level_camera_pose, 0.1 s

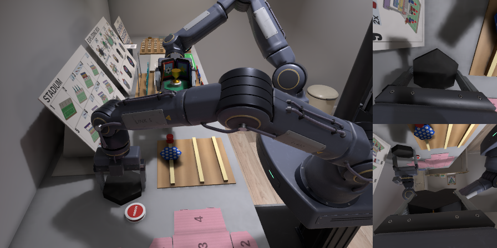R -27 349 714, 6 24 -97, 100 1 7, 97. L -170 548 496, 0 100 0, 100 0 6, 102. Base. Camera 567, 1 57 82, 100 -1 0
R493587428506524403600501507097 L458637374500600500600500506102 B500500500

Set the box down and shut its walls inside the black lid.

R493587428506524403600501507093 L457637374500600500600500506097
